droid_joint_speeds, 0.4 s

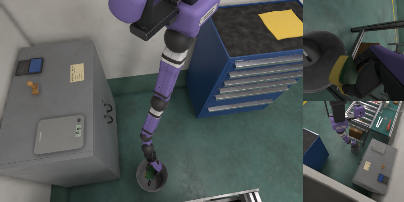R joints -6 13 30 -31 -20 -108, 362 161 417, 59 -1 -80, -40 86 -31, 42, tips 15 13 123, 21 71 123, 4 69 124, -12 62 119, -28 64 108. Torso joints 195. Camera 519 279 1762, -38 -30 -87, -63 78 0

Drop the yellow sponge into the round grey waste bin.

[0.00, -0.02, 0.05, -0.01, -0.03, 0.02, 0.71, 0.000, 0.000, 0.000, 0.000, 0.000, 0.000, 0.000, 0.000, 0.000, 0.000, 0.000, 0.000, 0.000, 0.000, 0.000, -0.097]
